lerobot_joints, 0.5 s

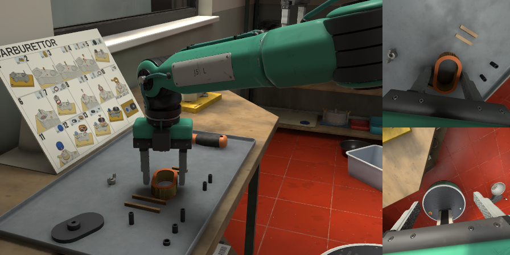R joints 102 37 -84 114 -75 98 -101, 487 -116 259, 0 0 -100, 0 -100 0, 110. L joints 88 95 -103 102 87 -75 -48, 415 623 30, 0 0 -100, -82 -57 0, 60. Torso joints 561. Base. Camera -62 1171 404, 56 -75 -34, -80 -60 1
{"right_j1.pos": 102.5, "right_j2.pos": 36.7, "right_j3.pos": -84.4, "right_j4.pos": 114.1, "right_j5.pos": -75.5, "right_j6.pos": 97.7, "right_j7.pos": -101.1, "right_grip.pos": 100, "left_j1.pos": 88.0, "left_j2.pos": 94.9, "left_j3.pos": -103.2, "left_j4.pos": 102.2, "left_j5.pos": 86.9, "left_j6.pos": -74.9, "left_j7.pos": -47.6, "left_grip.pos": 55, "t1.pos": 560.6, "forward.pos": 0.0, "left.pos": 0.0, "turn_left.pos": 0.0}

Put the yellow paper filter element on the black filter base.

{"right_j1.pos": 102.5, "right_j2.pos": 36.7, "right_j3.pos": -84.4, "right_j4.pos": 114.1, "right_j5.pos": -75.5, "right_j6.pos": 97.7, "right_j7.pos": -101.1, "right_grip.pos": 100, "left_j1.pos": 87.9, "left_j2.pos": 95.0, "left_j3.pos": -103.1, "left_j4.pos": 102.5, "left_j5.pos": 86.8, "left_j6.pos": -74.9, "left_j7.pos": -47.1, "left_grip.pos": 35, "t1.pos": 560.6, "forward.pos": -0.1, "left.pos": 0.0, "turn_left.pos": 0.0}
